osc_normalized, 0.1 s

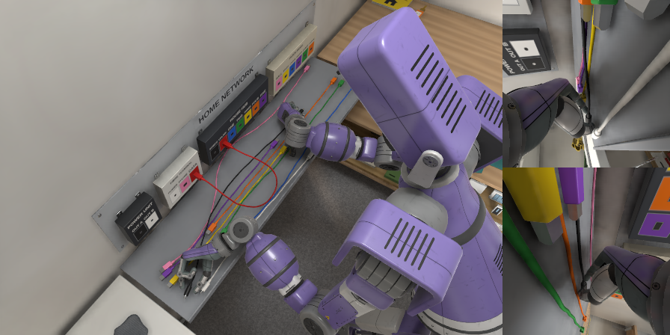R 549 -322 10, -8 -84 -54, 100 -10 1, 9, tips 14 30 124, 15 65 125, 7 43 72, -10 40 64. L 467 374 10, -22 82 -53, -97 -26 0, 12, tips 15 -27 124, 15 -66 126, 7 -44 75, -10 -40 66. Base. Camera 100 543 1077, 35 -45 -82, -82 -58 -3

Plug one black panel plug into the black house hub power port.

[0.000, 0.000, 0.000, 0.000, 0.000, 0.000, 1.00, 0.000, 0.031, -0.013, 0.000, -0.025, -0.006, 0.001, -0.001, -0.012, 0.000, 0.001, -0.009, 0.000, 0.000, 0.000, 0.000, 0.000, 0.000, 0.72, 0.000, 0.000, 0.000, 0.000, 0.000, 0.000, 0.000, 0.000, 0.000, 0.000, 0.000, 0.000, 0.000, 0.000, 0.000]
